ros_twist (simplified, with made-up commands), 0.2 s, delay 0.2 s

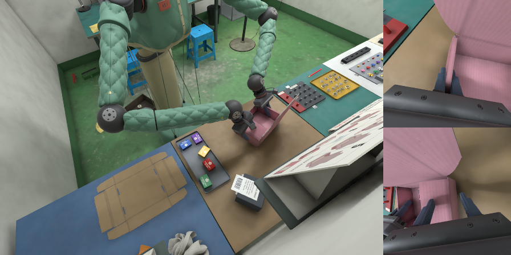R 803 -145 96, 40 32 -86, 9 -95 -31, 62. L 799 81 33, 62 -1 -78, -5 -100 -3, 9. Base. Camera 990 -685 905, -45 37 -81, 73 68 -9

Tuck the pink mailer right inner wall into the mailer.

right_twist: {linear: {x: -0.009, y: 0.024, z: -0.047}, angular: {x: -0.40, y: -0.32, z: -0.23}}
right_gripper: {position: 0.051}
left_twist: {linear: {x: 0.000, y: 0.000, z: 0.000}, angular: {x: 0.00, y: 0.00, z: 0.00}}
left_gripper: {position: 0.000}
cmd_vel: {linear: {x: 0.000, y: 0.000}, angular: {z: 0.00}}
